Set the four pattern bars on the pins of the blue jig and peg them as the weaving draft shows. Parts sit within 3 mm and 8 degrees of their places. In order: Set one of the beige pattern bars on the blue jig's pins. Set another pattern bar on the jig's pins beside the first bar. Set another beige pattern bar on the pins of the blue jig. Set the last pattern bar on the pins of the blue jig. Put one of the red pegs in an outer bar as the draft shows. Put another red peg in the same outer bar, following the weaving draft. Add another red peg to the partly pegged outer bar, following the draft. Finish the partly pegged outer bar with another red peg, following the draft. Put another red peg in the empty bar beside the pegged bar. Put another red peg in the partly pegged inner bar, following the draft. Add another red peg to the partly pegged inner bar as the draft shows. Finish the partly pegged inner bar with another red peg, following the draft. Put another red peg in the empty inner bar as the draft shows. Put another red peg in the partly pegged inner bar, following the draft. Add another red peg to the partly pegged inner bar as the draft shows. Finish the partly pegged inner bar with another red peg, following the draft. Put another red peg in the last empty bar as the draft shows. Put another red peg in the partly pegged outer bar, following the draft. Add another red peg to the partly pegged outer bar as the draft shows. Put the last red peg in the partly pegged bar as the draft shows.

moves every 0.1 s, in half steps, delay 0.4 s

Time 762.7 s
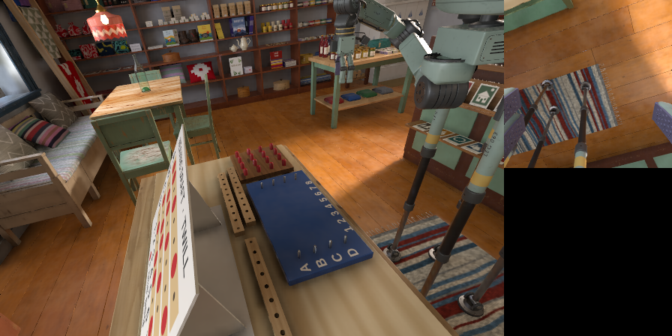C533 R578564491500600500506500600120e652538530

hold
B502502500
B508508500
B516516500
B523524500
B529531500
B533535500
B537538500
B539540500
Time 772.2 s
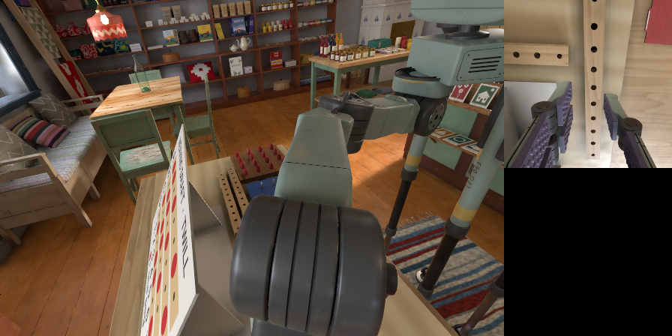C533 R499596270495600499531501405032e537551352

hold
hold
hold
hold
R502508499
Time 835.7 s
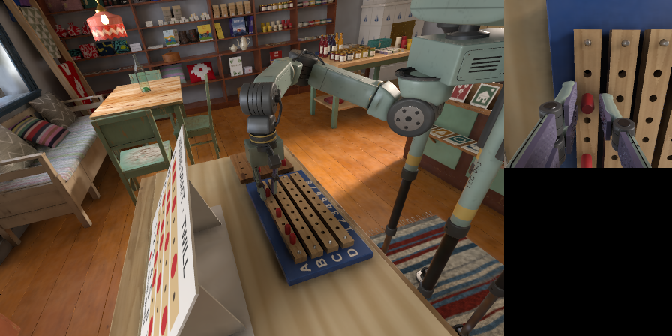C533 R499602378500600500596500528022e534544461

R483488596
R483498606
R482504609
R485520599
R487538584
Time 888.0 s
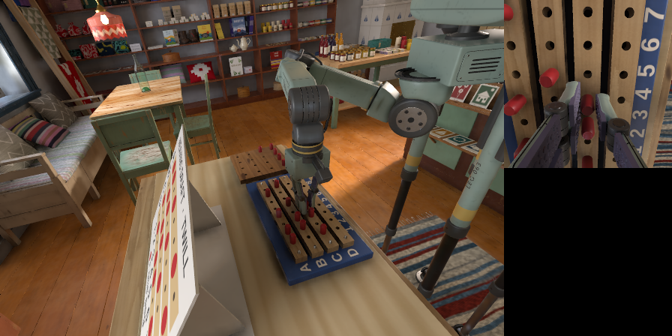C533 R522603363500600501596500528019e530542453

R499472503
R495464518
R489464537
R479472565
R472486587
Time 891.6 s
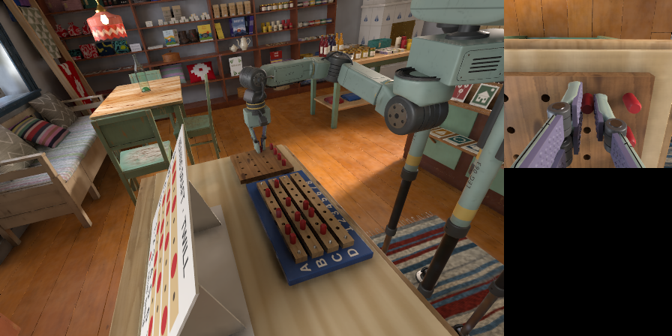C533 R495607450500600500596500528011e574554493

R500468500
R500454500
R502444496
R509446474
R516456448
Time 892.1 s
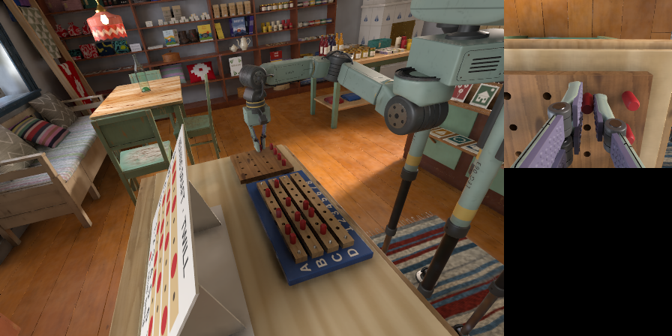C533 R495605450500600500596500528010e574553493

R524474421
R530486402
R534496397
R534500397497500499500
R533500395
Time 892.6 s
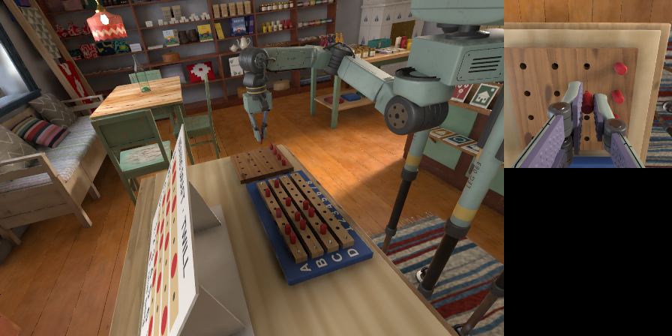C533 R497592442500600501596500528010e573546491

R534500393
R533500395
R533500395
R535500394e431504452
R534502393e427510446
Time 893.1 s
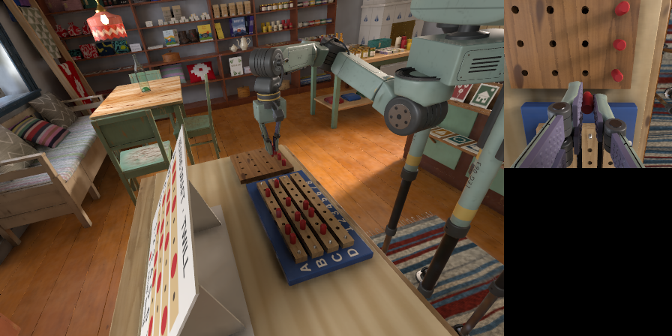C533 R505591417500600501596500528010e564541485

R530512402
R528520413e441506441
R518526444e452532465
R508528476e471536486
R503520493
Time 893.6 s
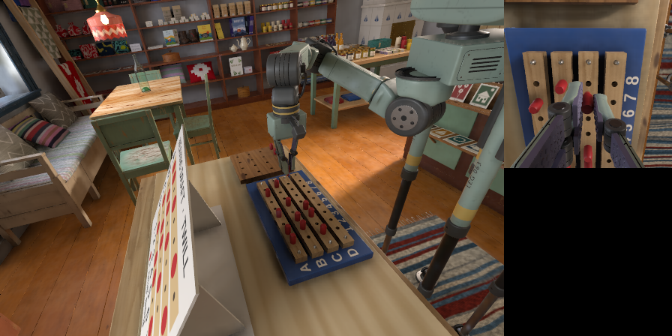C533 R514591389500600500596500528010e548538473

hold
hold
hold
R498504501
R497508499
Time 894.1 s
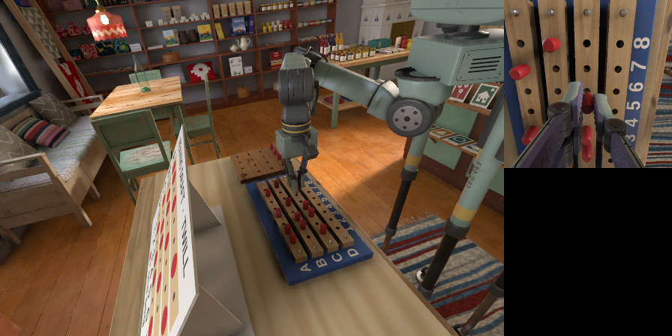C533 R518597376500600500596500528010e538543464

R497514499
R500518500
R501522502
R500526500
R500526500
R500526500
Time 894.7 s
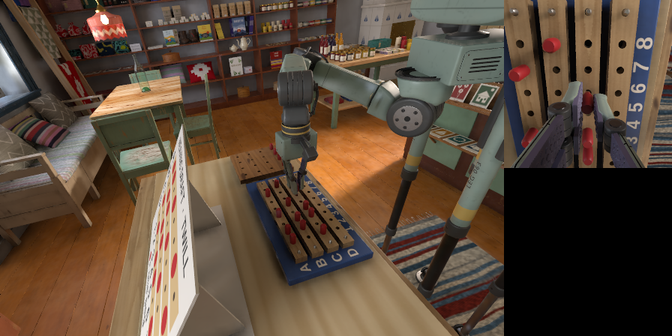C533 R518599376500600500596500528010e537543464

hold
R500518500
hold
hold
R500510500502498499510
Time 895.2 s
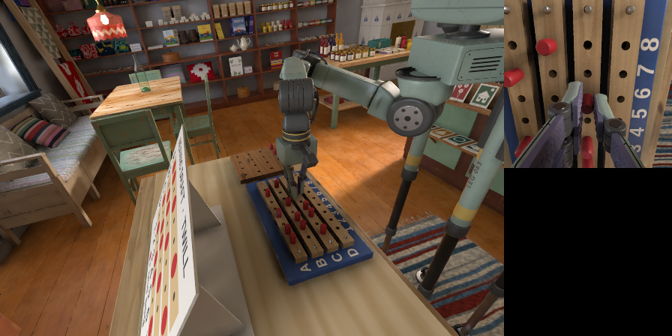C533 R518602376500600500596500528010e537545465

R500502500502498499512
R500498500500500500500
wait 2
R500498500
R500486500
R499472503
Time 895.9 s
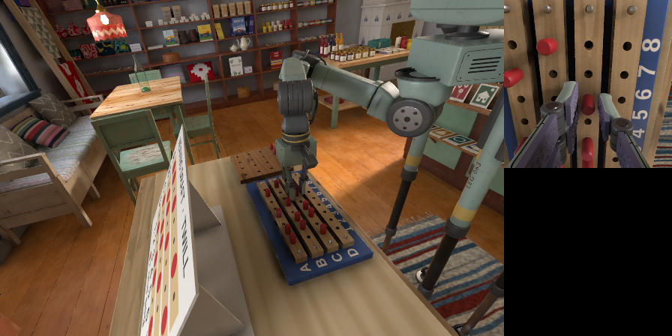C533 R518603376500600500596500528023e537545464

R498464518
R497464538
R493472568
R492484592
R491494605
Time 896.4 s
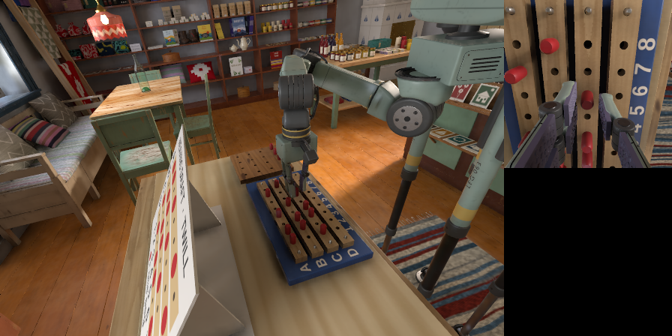C533 R518600376500600500596500528022e537543465

R491500605
R492504602
R491508605e584500549
R491524593e579496541
R495538574
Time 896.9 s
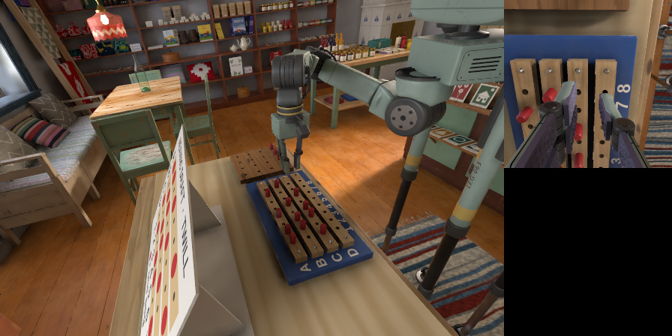C533 R517593396500600500596501528022e551546478

R496548544
R498548518
R499540503
R500530500
R500516500
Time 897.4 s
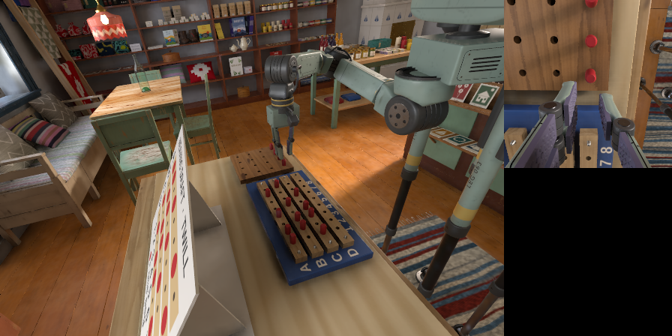C533 R515598420500600500596500528022e570550491

hold
R500500500
hold
R500500500500500500477
hold
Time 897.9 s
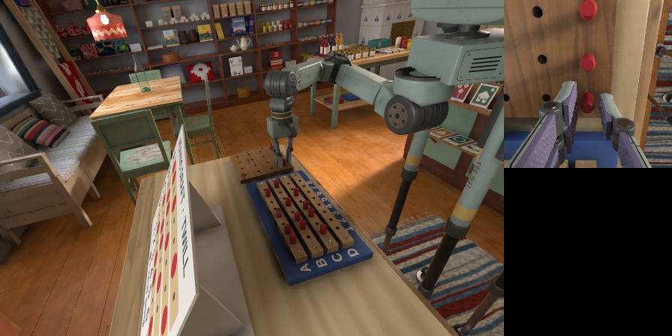C533 R514607423500600500596500528022e571555492

hold
hold
hold
hold
hold
hold
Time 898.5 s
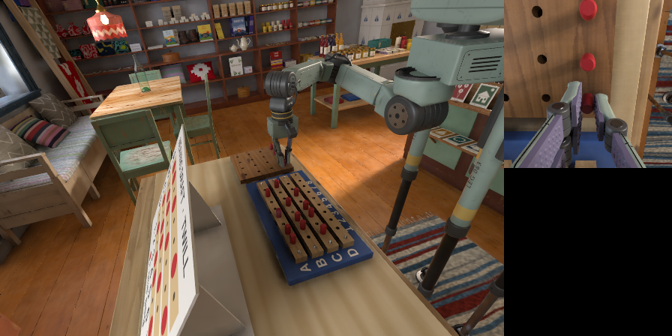C533 R514607423500600500596500528011e571555492

R500498500
R500486500
R500472500
R500456500
R501444497
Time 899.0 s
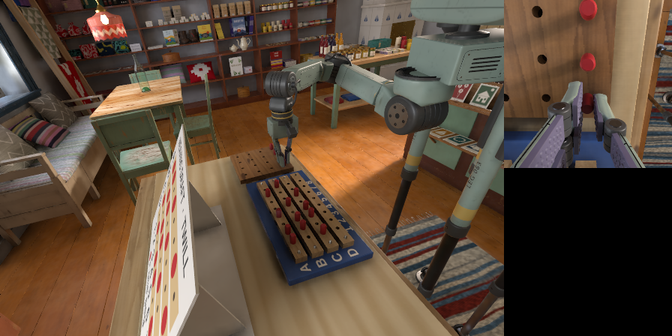C533 R514607423500600500596500528010e571555492

R507444478
R513456455
R522470425
R527486404
R530496398
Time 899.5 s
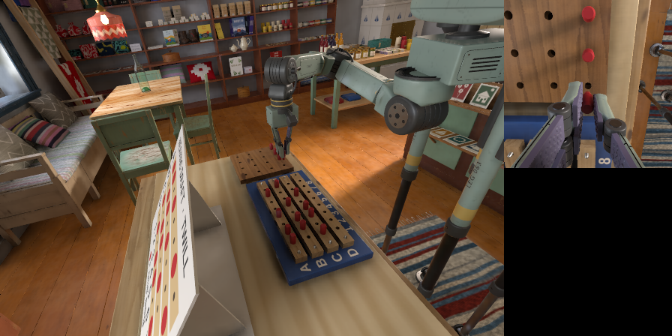C533 R515597422499600500596500528010e571550492

R530500395
R530500398
R530500398e427488436
R531500397e420502429
R530502395e423500419
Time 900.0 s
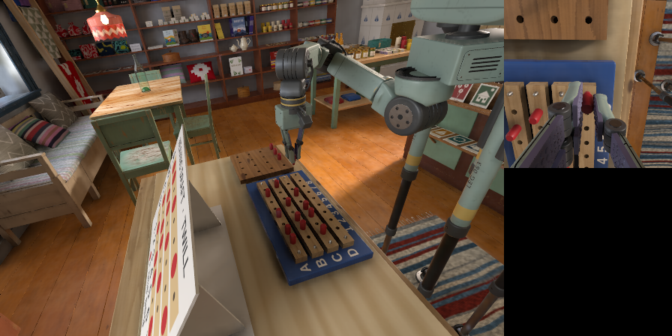C533 R521591400500600501596500528010e560541483

R529502396e423508412
R530502395e429506406
R527510404e443502408
R524520418e448522417
R516526446e461534447
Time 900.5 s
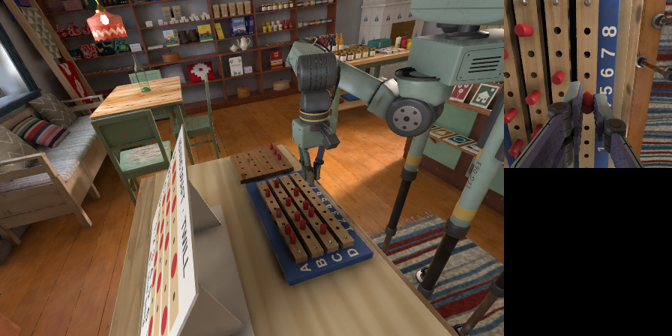C533 R529591373500600501596500528010e540537464

R508528476
R501516494
hold
hold
R498506501
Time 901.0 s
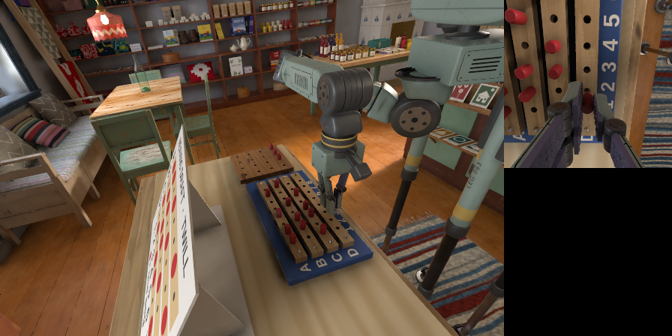C533 R535596352500600501596500528010e525541442

R498510501
R498514501
R500518500
R500520500
R500524500
R500526500
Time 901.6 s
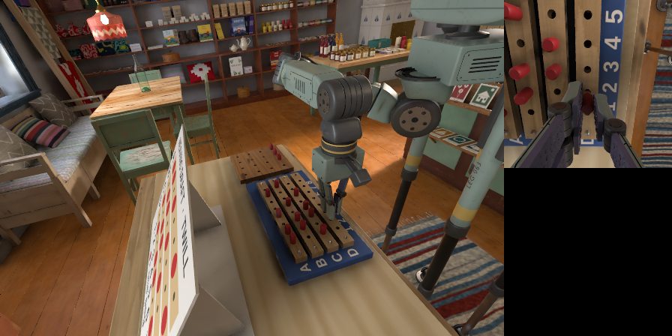C533 R535598352500600500596500528010e524543441

R500526500
R500522500
hold
hold
R498510501501500497510
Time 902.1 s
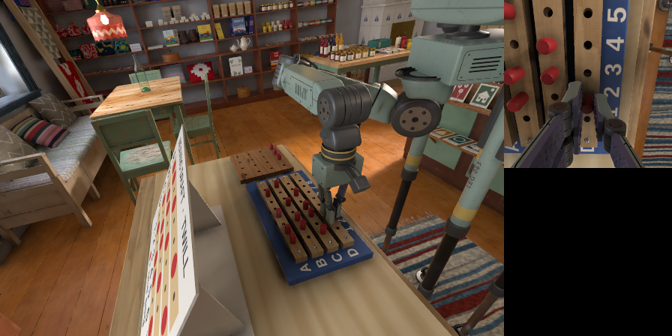C533 R535602352500600500596500528010e523544441

R498502501501500497512
R500496500
hold
hold
R500496500
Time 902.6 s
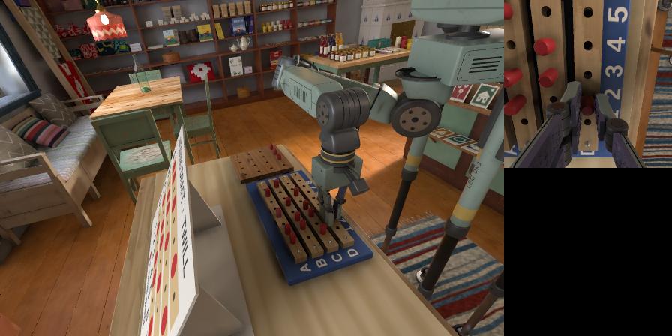C533 R535603352500600500596500528013e523545441

R500484500
R498472504
R493464519
R489462541
R479472570
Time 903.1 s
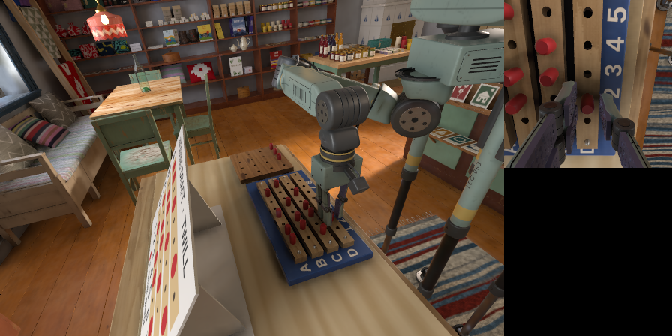C533 R535602352501600500596499528022e523544442

R474486593
R470496605500500500500
R470500605
R470500605e570516588
R470502605e581496580
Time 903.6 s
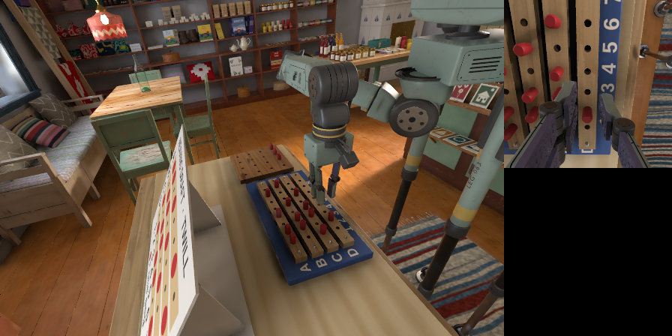C533 R531593363500600500596500528022e528543450

R469500603e578506573
R470500605e582502563
R470500605e584496556
R468500606e580496547
R470502605e581486537
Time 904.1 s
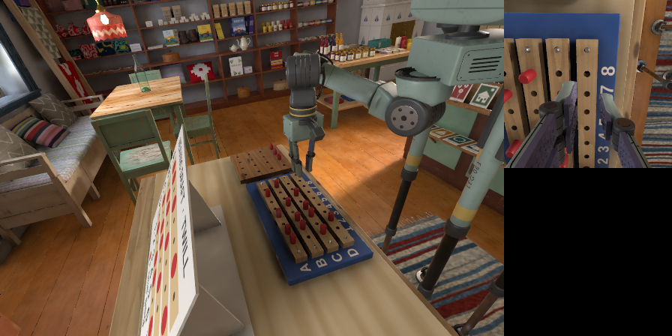C533 R523593391500600499596500528022e546548475

R470508602e572494531
R474520593e554516526
R478538578
R485548546
R493550519
